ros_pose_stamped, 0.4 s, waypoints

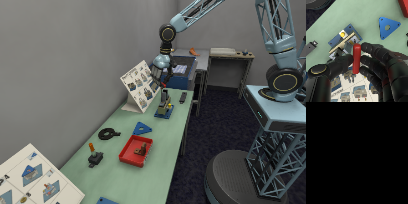R 700 33 1125, 10 0 -100, 75 66 7, 12, tips 0 -19 176, 30 16 178, 0 16 177, -30 16 178. Camera 573 858 1511, 19 -82 -53, -98 -20 -4
pose: {position: {x: 0.7000, y: 0.0329, z: 1.1254}, orientation: {x: 0.413, y: 0.910, z: 0.018, w: 0.045}}
gripper: {position: 0.0122}
thumb: {thumb_x: 0.0000, thumb_y: -0.0192, thumb_z: 0.1758}
index: {index_x: 0.0303, index_y: 0.0159, index_z: 0.1775}
middle: {middle_x: 0.0000, middle_y: 0.0164, middle_z: 0.1774}
ring: {ring_x: -0.0303, ring_y: 0.0162, ring_z: 0.1776}

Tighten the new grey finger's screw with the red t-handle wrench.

pose: {position: {x: 0.7007, y: 0.0301, z: 1.1251}, orientation: {x: 0.091, y: 0.995, z: 0.030, w: 0.035}}
gripper: {position: 0.0000}
thumb: {thumb_x: 0.0000, thumb_y: 0.0030, thumb_z: 0.1659}
index: {index_x: 0.0303, index_y: 0.0024, index_z: 0.1720}
middle: {middle_x: 0.0000, middle_y: 0.0071, middle_z: 0.1742}
ring: {ring_x: -0.0303, ring_y: 0.0026, ring_z: 0.1720}
